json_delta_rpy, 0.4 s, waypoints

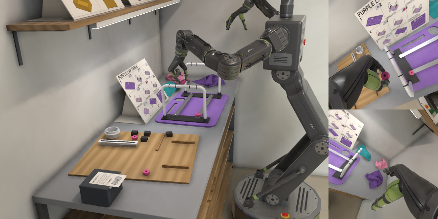R 353 -344 411, -1 0 -100, 100 -1 -1, 96, tips 15 -12 123, 21 106 124, 4 106 125, -13 107 122, -28 104 102. L 451 341 258, -36 -17 -92, -91 -16 38, 13, tips 15 -28 125, 15 -66 125, 7 -45 62, -10 -43 56, -22 -42 51. Base. Camera -176 1846 742, 41 -84 -36, -91 -42 -5

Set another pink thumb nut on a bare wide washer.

{"right": {"position": {"x": 0.1, "y": -0.6, "z": -0.2}, "thumb": {"thumb_x": -0.1, "thumb_y": 0.1, "thumb_z": 0.0}, "index": {"index_x": 0.0, "index_y": -0.1, "index_z": 0.0}, "ring": {"ring_x": 0.0, "ring_y": -0.1, "ring_z": 0.0}}, "left": {"position": {"x": -2.5, "y": -150.5, "z": -12.6}, "rotation": {"roll": -0.1, "pitch": -3.0, "yaw": -7.0}, "grip": 0.00, "thumb": {"thumb_x": 1.2, "thumb_y": -12.4, "thumb_z": -3.0}, "index": {"index_x": 1.7, "index_y": 12.1, "index_z": -3.1}, "middle": {"middle_x": 0.0, "middle_y": 0.8, "middle_z": 0.7}, "ring": {"ring_x": -0.3, "ring_y": 0.6, "ring_z": 0.2}, "little": {"little_x": 0.4, "little_y": 0.0, "little_z": -0.1}}, "base": {"forward": 0.1, "left": 0.0, "turn_left": 0.0}}
